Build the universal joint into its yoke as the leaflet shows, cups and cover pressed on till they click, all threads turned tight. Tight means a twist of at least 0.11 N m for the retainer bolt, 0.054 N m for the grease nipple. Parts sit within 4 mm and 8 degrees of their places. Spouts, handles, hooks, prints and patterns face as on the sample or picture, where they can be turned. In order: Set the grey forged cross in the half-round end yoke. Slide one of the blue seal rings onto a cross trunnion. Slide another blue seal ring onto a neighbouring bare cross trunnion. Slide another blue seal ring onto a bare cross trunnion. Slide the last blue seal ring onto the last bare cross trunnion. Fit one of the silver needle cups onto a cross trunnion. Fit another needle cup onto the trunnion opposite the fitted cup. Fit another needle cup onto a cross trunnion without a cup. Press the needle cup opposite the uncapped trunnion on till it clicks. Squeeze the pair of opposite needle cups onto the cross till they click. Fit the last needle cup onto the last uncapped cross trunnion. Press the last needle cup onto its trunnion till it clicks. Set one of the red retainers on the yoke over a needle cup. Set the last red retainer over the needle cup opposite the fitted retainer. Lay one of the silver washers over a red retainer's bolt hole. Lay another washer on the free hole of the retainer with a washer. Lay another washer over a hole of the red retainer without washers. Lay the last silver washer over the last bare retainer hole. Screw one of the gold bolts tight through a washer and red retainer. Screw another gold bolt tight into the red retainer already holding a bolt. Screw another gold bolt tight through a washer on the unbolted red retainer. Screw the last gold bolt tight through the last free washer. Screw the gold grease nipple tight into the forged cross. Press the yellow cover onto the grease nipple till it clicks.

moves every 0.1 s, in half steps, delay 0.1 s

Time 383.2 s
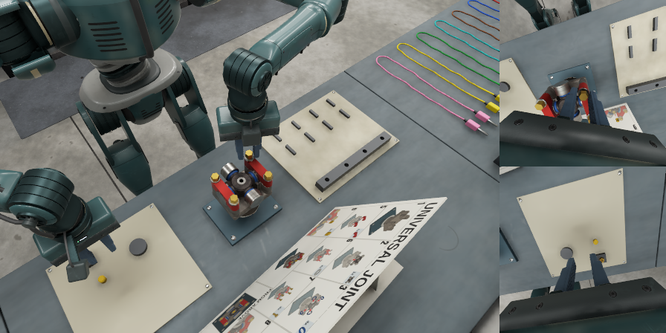C556 R437656307500600500422500437027e363589317 L505645354500600499593500537022e545596418

L500500500498378500500
L500500498498378500500
L500500498498378502500
L500500500498378502500
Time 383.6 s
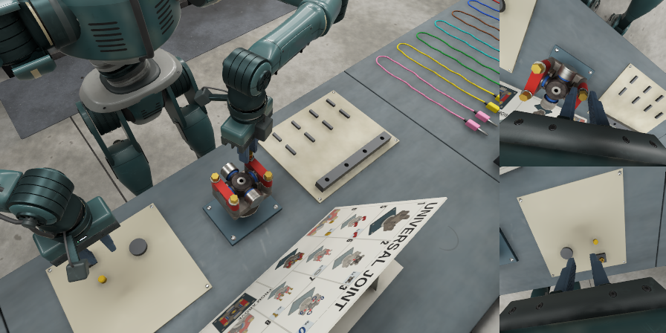C556 R437656307500600500422500437027e363589317 L505645354500600499532501595022e545596418

L500500500498378500500
L500500500498378500500
L500500500498378500500
L500500500498378502500e500494500
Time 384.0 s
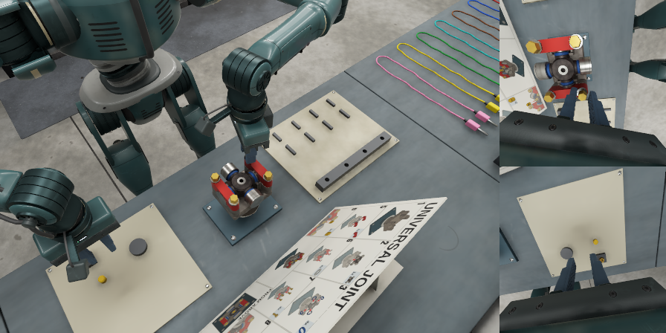C556 R437656307500600500422500437027e363589317 L505645354501600499448501585022e545596418

L500500500498378502500
L500500500498378500500
L500502502498376500500
L500500500498378500500
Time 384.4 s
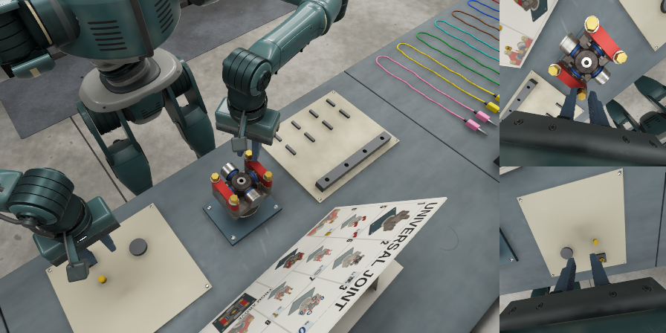C556 R437656307500600500422500437027e363589317 L505645354501600499401501515022e545595418

L500498500498378500500
L500500500498378500500
L500500500498378502500e498492498
L500500500498378502500
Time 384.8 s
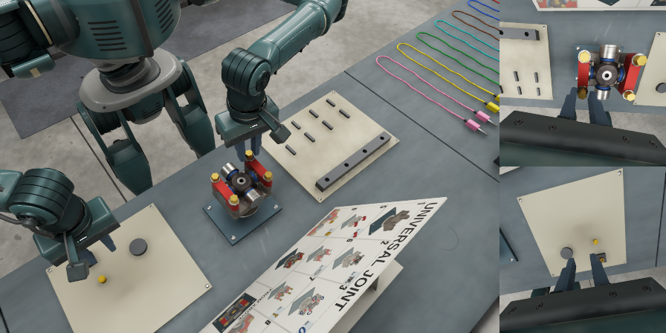C556 R437656307500600500422500437027e363589317 L505645354501600499425500434022e545595418

L500498500498376500500
L500500500500376500500
L500500500500378500500
L500500500498386502500
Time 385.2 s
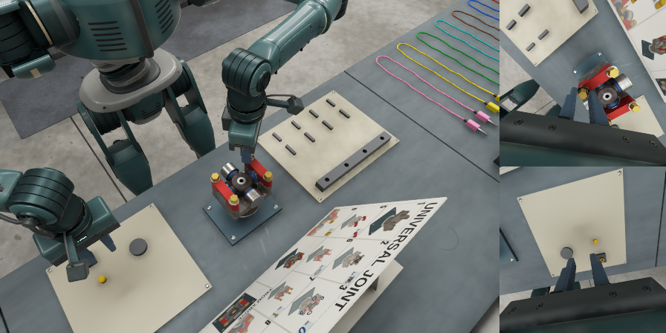C556 R437656307500600500422500437027e363589317 L505645354501600500503500400022e544594418

L500500502498426500500
L500500502500470500489
hold
hold
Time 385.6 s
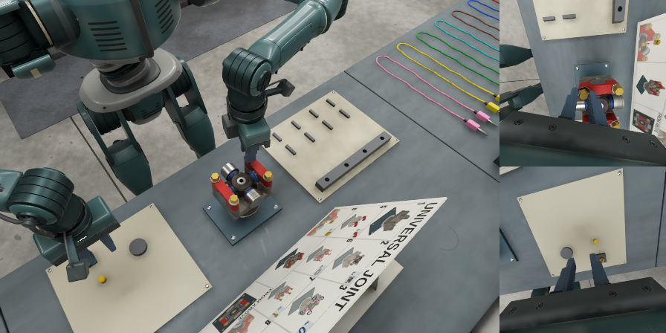C556 R437656306500600500422500437027e363589317 L505645354500600500536500407014e545594418

hold
L500500502500510500500
L500500502502550500500
L500500502502594500500
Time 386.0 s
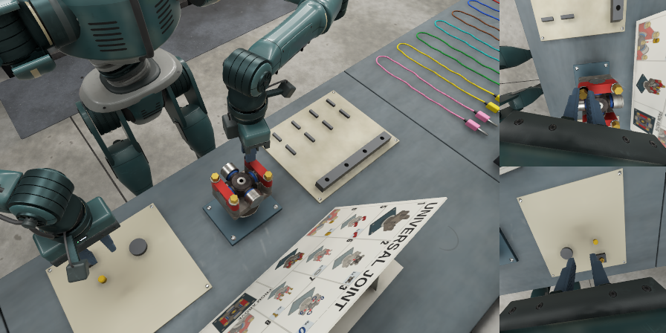C556 R437656307500600500422500437027e363589317 L505645354500600500523500403014e545594418

L500500502502618500500
L500502500502622500500
L500502500502622500500
L500500500502622498500
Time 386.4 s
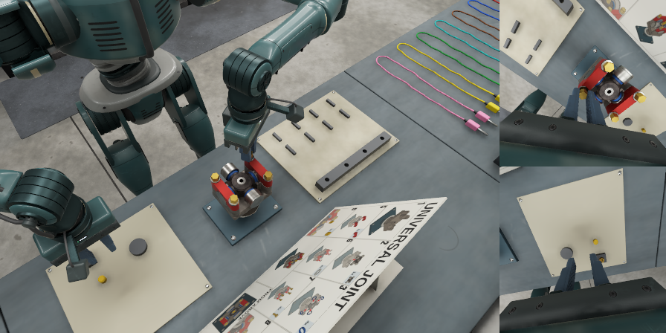C556 R437656307500600500422500437027e363589317 L505645354500600499442500419014e545595418

L498500500502622498500
L498500500502622500500
L498500498502622500500
L498500498502622500500
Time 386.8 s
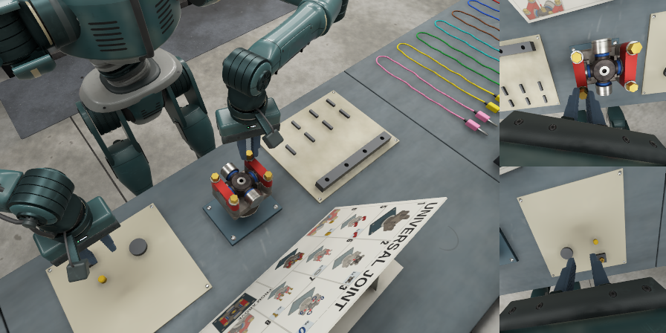C556 R437656307500600500422500437027e363589317 L505645354501600499400501492014e545596418

L498500498502624500500
L496500498502624500500
L496500498502622500500
L496502498502622500500
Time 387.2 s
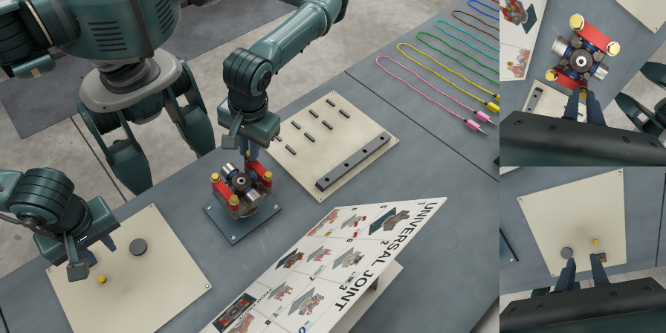C556 R437656307500600500422500437027e363589317 L505645354501600499430501571014e545596418

L496502500502624502500
L494502500502624502500e500496500
L494502500502622502500
L494500500502622500500
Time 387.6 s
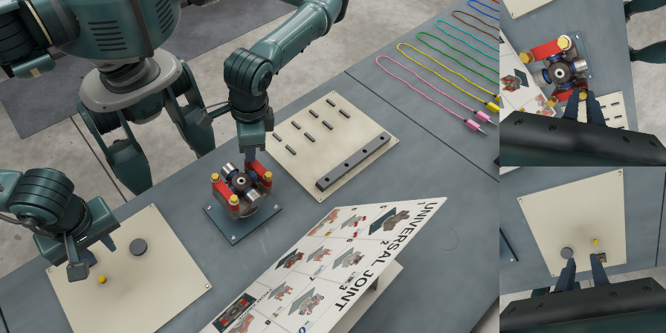C556 R437656307500600500422500437027e363588317 L505645354501600499510501600014e545596418

L494500502502624500500
L494500502504624500500
L494500502504622500500
L496500502504622500500
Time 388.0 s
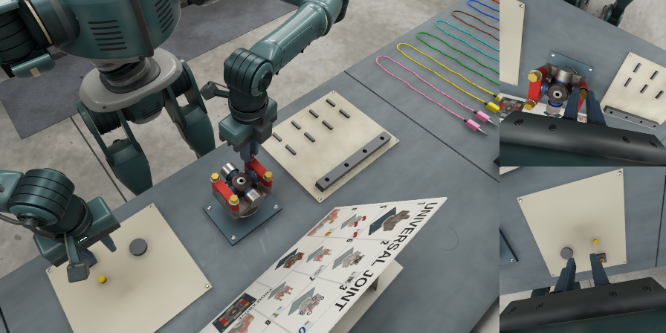C556 R437656307500600500422500437027e363589317 L505645354501600499582500557014e545596418

L496500502504624500500
L496500502504616500500
L496500502502574500500
hold
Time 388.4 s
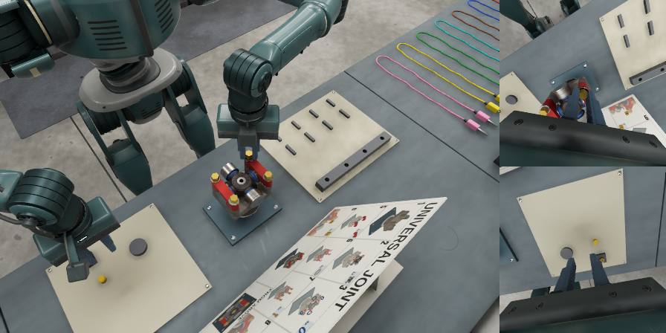C556 R437656307500600500422500437027e363589317 L505645354500600499599499489014e545596418

L496500502500506502500
hold
hold
L500500500500500500500
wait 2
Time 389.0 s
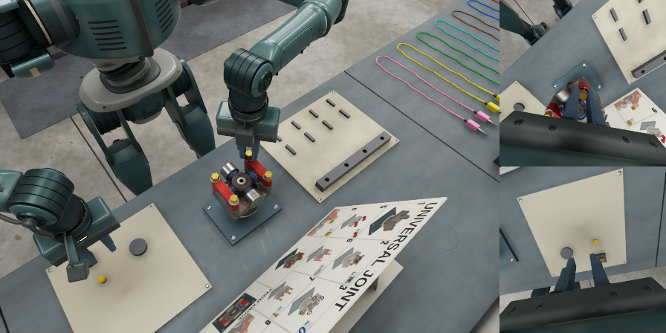C556 R437656307500600500422500437027e363589317 L505645354500600499598500482014e545596418

hold
L498500502500498500510
L498500502502490500508
L500500500500450502500
L500500500498406502500
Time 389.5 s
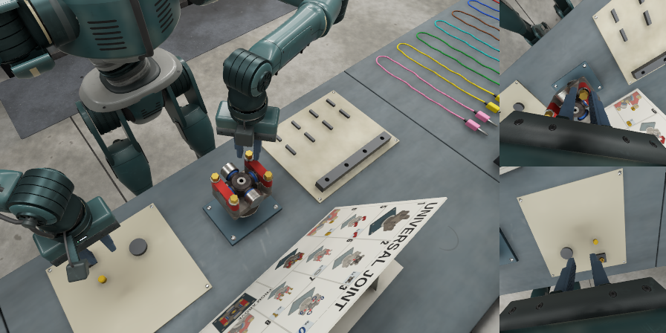C556 R437656307500600500422500437027e363589317 L505645354500600500599500488022e545596418

L500500500498382500500
L500500500500378500500
L500500500498378500500
L500500500498378500500
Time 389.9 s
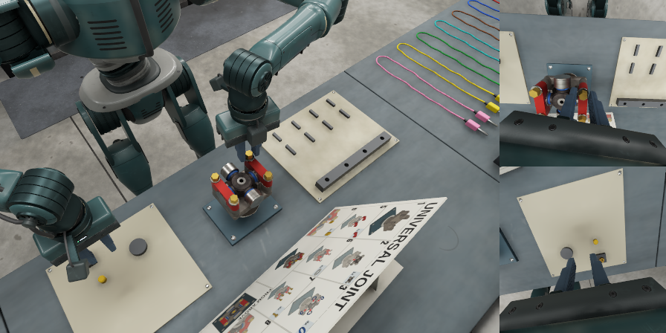C556 R437656307500600500422500437027e363589317 L505645354500600499576500565022e545597418

L500500500498378502500
L500500500498378502500
L500500500498378500500
L500500500498378500500
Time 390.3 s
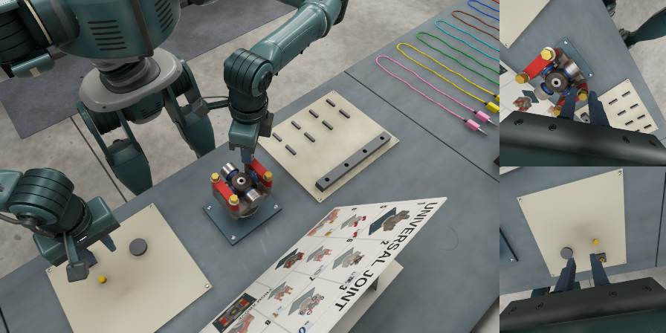C556 R437656307500600500422500437027e363589317 L505645354500600499500501600022e545597418

L500500500498378500500e500496502
L500500500498376500500
L500500500498376500500
L500500500498378500500
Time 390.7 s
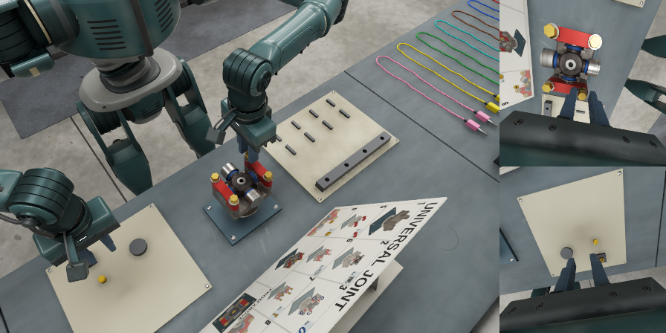C556 R437656307500600500422500437027e363588317 L505645354501600499423501564022e545597418

L500500500498378502500
L500500500498378502500
L500500500498378500500e500494500
L500500500498378500500
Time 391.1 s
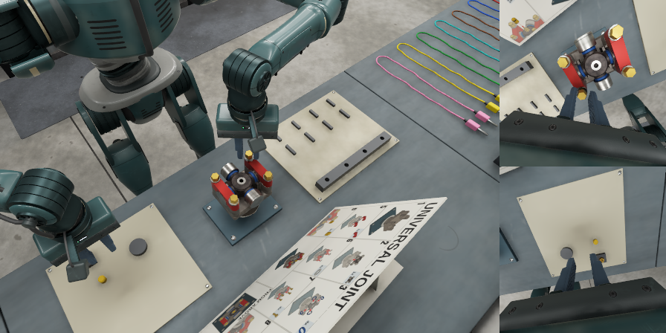C556 R437656307500600500422500437027e363588317 L505645354500600499402500482022e545597418

L500500500498378500500
L500502500498378500500
L500500500498378500500
L500500500498378502500
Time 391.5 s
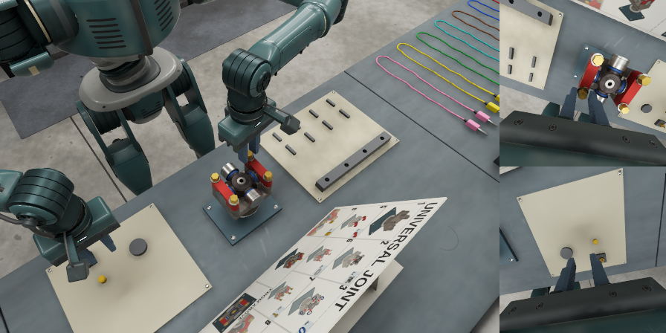C556 R437656307500600500422500437027e363588317 L505646354501600499450500413022e545597418

L500498500498378502500
Re502500500 L500500500500384502500e500494500
L500500500500426500500
L500500500500470500489
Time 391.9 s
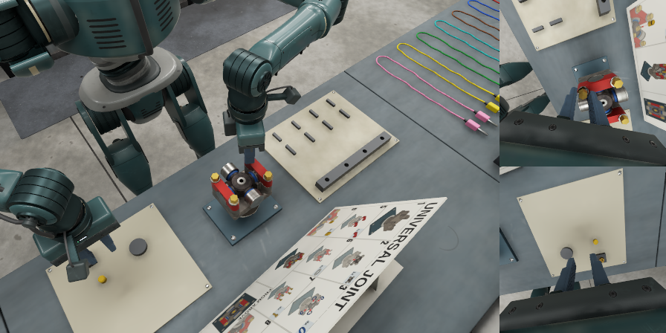C556 R437656307500600500422500438027e363588317 L505646354500600500530500405022e545596418

hold
hold
hold
L500500500500510500500
